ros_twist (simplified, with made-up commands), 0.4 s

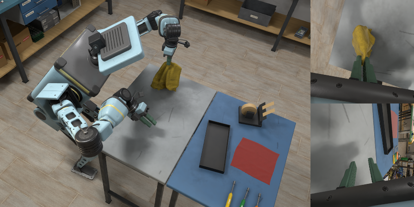R 517 -141 898, 77 0 -64, 64 0 77, 30. L 486 224 1005, 0 0 -100, 1 -100 0, 6. Base. Camera 757 -1000 2061, -17 64 -75, 94 32 6

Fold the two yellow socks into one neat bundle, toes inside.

right_twist: {linear: {x: 0.000, y: 0.000, z: 0.000}, angular: {x: 0.00, y: 0.00, z: 0.00}}
right_gripper: {position: 0.030}
left_twist: {linear: {x: 0.002, y: 0.093, z: -0.090}, angular: {x: 0.01, y: -0.02, z: 0.02}}
left_gripper: {position: 0.008}
cmd_vel: {linear: {x: 0.000, y: 0.000}, angular: {z: 0.000}}
